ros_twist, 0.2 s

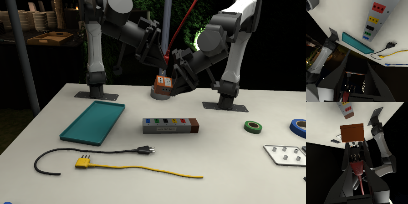R 319 5 254, -18 91 -37, -98 -12 17, 34. L 292 46 166, -10 -79 -61, 95 10 -28, 50. Camera 914 16 423, -89 -5 -45, -8 100 5

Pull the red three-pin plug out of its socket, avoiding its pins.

right_twist: {linear: {x: 0.018, y: 0.055, z: 0.306}, angular: {x: 0.87, y: -0.98, z: 0.29}}
right_gripper: {position: 0.024}
left_twist: {linear: {x: -0.180, y: 0.129, z: -0.229}, angular: {x: 1.01, y: 0.97, z: 0.01}}
left_gripper: {position: 0.040}
